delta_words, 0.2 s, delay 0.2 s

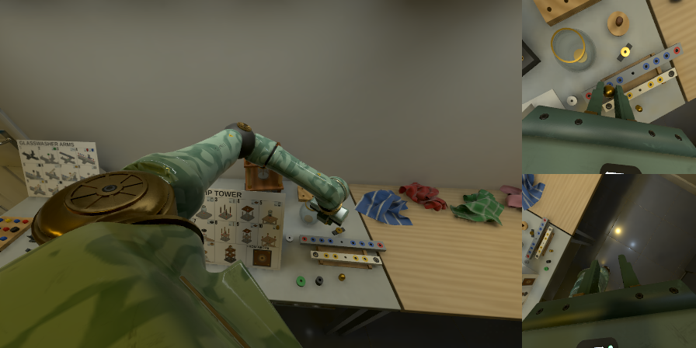R 484 202 -202, 30 92 24, 62 0 -78, 34. L 244 546 383, 24 94 23, 71 -1 -70, 19. Base. Head 51 40. Camera 704, 0 65 76, 100 0 0

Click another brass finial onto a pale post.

R right 0 L left 22 up 42 away 90 ccw 2 close 19 B500500500
